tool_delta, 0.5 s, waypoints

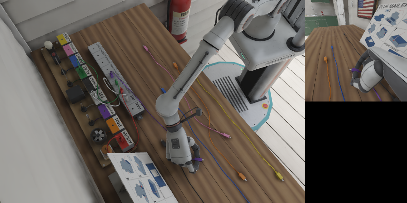R 187 1097 287, 55 83 -10, -17 -1 -99, 1, tips 25 51 154, 26 80 157, 9 64 89, -15 62 79, -32 60 72. Base. Camera 1119, 0 89 46, 100 0 0

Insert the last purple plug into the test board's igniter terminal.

R510499464492493493499t501511495i502488493m500500499r500500500l501499501 B500500500
